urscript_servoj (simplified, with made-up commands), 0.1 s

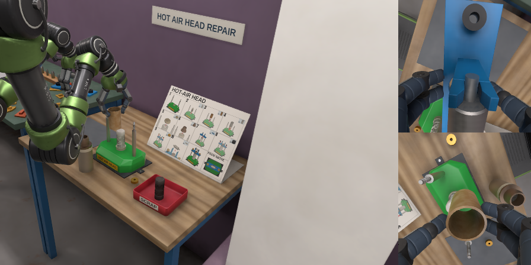R joints -35 14 115 -33 -102 -139, 488 -5 239, -1 0 -100, -93 36 1, 39, tips 0 -28 145, 12 28 146, -12 28 146. L joints 4 6 127 -11 -93 -168, 501 273 242, 0 0 -100, 94 35 0, 47, tips 0 33 145, 12 -31 146, -12 -31 146. Torso joints 672. Base. Camera -155 -822 706, 73 50 -46, 60 -79 10
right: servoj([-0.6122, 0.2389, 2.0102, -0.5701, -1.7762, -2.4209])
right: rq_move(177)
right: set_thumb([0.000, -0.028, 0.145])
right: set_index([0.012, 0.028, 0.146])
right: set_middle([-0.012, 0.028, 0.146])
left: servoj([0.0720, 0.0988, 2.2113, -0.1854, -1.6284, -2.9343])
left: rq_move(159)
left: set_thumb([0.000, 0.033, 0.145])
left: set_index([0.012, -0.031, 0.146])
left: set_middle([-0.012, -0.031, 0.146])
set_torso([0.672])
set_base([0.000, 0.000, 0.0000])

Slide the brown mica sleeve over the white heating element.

right: servoj([-0.5983, 0.3127, 1.8891, -0.5905, -1.7480, -2.3656])
right: rq_move(206)
right: set_thumb([0.000, -0.021, 0.143])
right: set_index([0.012, 0.021, 0.145])
right: set_middle([-0.012, 0.022, 0.145])
left: servoj([0.0717, 0.1000, 2.2174, -0.1853, -1.6349, -2.9350])
left: rq_move(190)
left: set_thumb([0.000, 0.005, 0.137])
left: set_index([0.012, -0.008, 0.140])
left: set_middle([-0.012, -0.008, 0.138])
set_base([0.000, 0.000, 0.0005])
